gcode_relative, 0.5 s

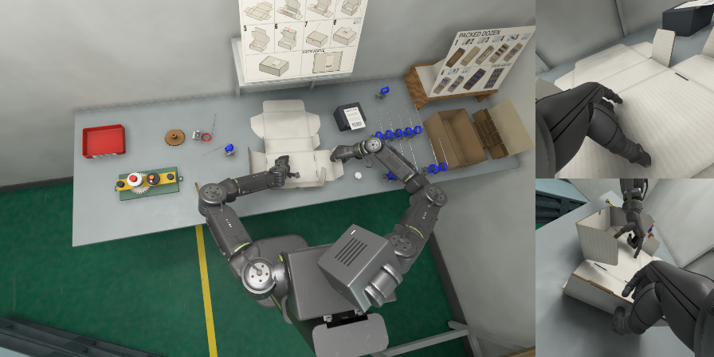R 492 -246 45, -6 14 -99, 24 96 12, 11, tips 14 18 91, 15 47 92, 5 37 62, -8 34 55, -18 33 50. L 508 -26 11, -4 -41 -91, -99 11 -1, 61, tips 14 11 103, 12 -88 104, 6 -37 62, -9 -34 56, -18 -33 50. Base. Camera 142 246 1133, 27 -14 -95, -16 -98 9

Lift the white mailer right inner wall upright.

T1 G91 G1 X0.0 Y0.0 Z0.0 A0.0 B0.0 C0.0 S0.0
T1 M100 (thumb) 2.1 17.7 -6.7
T1 M100 (index) 3.8 -13.0 -9.9
T1 M100 (middle) 0.1 -0.2 -2.8
T1 M100 (ring) 0.3 -0.4 -2.8
T1 M100 (little) 0.2 0.1 -1.1
T2 G91 G1 X0.0 Y0.0 Z0.0 A0.0 B0.0 C0.0 S46.0
